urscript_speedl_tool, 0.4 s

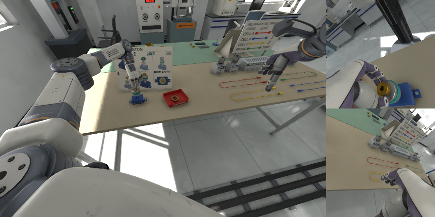R 384 235 353, 0 100 0, 37 0 93, 96, tips 15 -12 123, 21 106 124, 4 106 125, -13 107 122, -28 104 102. L -178 428 554, 0 100 1, -50 -1 86, 27, tips 15 -26 124, 24 -68 125, 6 -68 126, -10 -43 56, -22 -42 51. Head 22 49. Camera 1372, 0 75 66, 100 0 0

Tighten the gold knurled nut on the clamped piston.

speedl(in_tool([0.000, 0.000, 0.000, 0.00, 0.00, 0.00]), a=5) # right
rq_move(0) # right
set_thumb([0.000, 0.000, 0.000]) # right
set_index([0.000, 0.000, 0.000]) # right
set_middle([0.000, 0.000, 0.000]) # right
set_ring([0.000, 0.000, 0.000]) # right
set_little([0.000, 0.000, 0.000]) # right
speedl(in_tool([0.001, -0.001, -0.002, -0.01, 0.00, 0.04]), a=5) # left
rq_move(161) # left
set_thumb([0.001, 0.006, 0.000]) # left
set_index([0.000, -0.007, 0.000]) # left
set_middle([0.000, -0.011, 0.000]) # left
set_ring([0.000, 0.001, 0.008]) # left
set_little([-0.001, 0.003, 0.003]) # left
set_head([0.00, 0.00])
